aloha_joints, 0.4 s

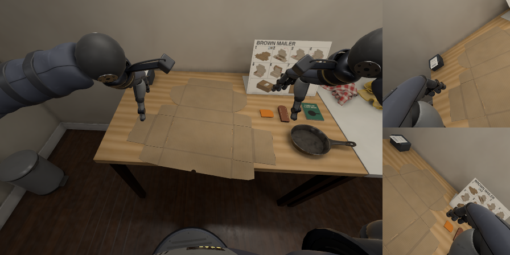R joints 41 67 -17 131 65 -96 44, 449 -309 1138, 0 0 -100, 100 0 0, 96, tips 15 -12 123, 21 106 124, 4 106 125, -13 107 122, -28 104 102. L joints 88 38 -75 122 59 -97 78, 493 98 1127, 0 0 -100, -100 0 0, 96, tips 15 12 123, 21 -106 124, 4 -106 125, -13 -107 122, -28 -104 102. Torso joints 759. Base. Head -5 52. Camera 125 -8 1463, 61 -6 -79, -9 -100 0
[1.529, 0.662, -1.305, 2.137, 1.025, -1.694, 1.368, 1.00, 0.015, 0.012, 0.123, 0.021, -0.106, 0.124, 0.004, -0.106, 0.125, -0.013, -0.107, 0.122, -0.028, -0.104, 0.102, 0.720, 1.169, -0.291, 2.293, 1.135, -1.684, 0.772, 1.00, 0.015, -0.012, 0.123, 0.021, 0.106, 0.124, 0.004, 0.106, 0.125, -0.013, 0.107, 0.122, -0.028, 0.104, 0.102, 0.759, 0.000, 0.000, 0.000, -0.094, 0.910]

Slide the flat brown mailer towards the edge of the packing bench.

[1.527, 0.671, -1.304, 2.141, 1.025, -1.691, 1.365, 1.00, 0.015, 0.012, 0.123, 0.021, -0.106, 0.124, 0.004, -0.106, 0.125, -0.013, -0.107, 0.122, -0.028, -0.104, 0.102, 0.731, 1.162, -0.298, 2.292, 1.133, -1.693, 0.773, 1.00, 0.015, -0.012, 0.123, 0.021, 0.106, 0.124, 0.004, 0.106, 0.125, -0.013, 0.107, 0.122, -0.028, 0.104, 0.102, 0.759, 0.000, 0.000, -0.117, -0.094, 0.910]
